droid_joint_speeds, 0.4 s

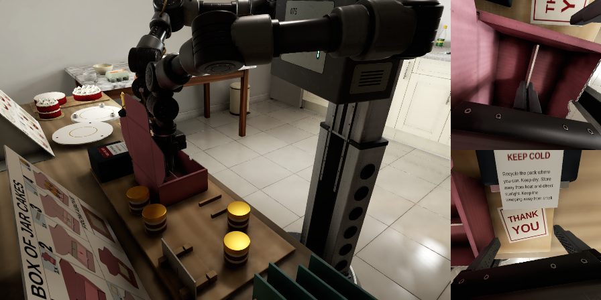R joints 94 21 -127 88 -55 5 -51, 551 -219 72, 0 0 -100, 47 -88 0, 110. L joints 87 -12 -120 65 -62 9 -82, 528 -38 61, 0 0 -100, -95 -30 0, 2. Torso joints 777. Base. Camera 626 727 528, -31 -83 -46, -94 34 1

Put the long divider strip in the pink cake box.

[0.00, 0.00, 0.00, 0.00, 0.00, 0.00, 0.00, 0.00, -0.02, -0.01, -0.01, -0.02, 0.01, 0.00, -0.01, 1.00, 0.000, 0.000, 0.000, 0.000]
